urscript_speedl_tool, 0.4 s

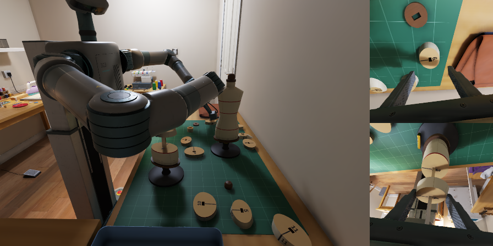R -93 298 644, -67 69 27, -37 0 -93, 76. L 181 458 1211, 54 84 7, -14 0 99, 84. Base. Camera 528, -1 40 92, 100 2 0

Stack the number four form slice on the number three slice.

speedl(in_tool([0.076, 0.000, 0.073, 0.00, 0.00, 0.00]), a=5) # right
rq_move(113) # right
speedl(in_tool([0.000, 0.000, 0.000, 0.00, 0.00, 0.00]), a=5) # left
rq_move(87) # left
set_base([0.000, 0.000, 0.000])
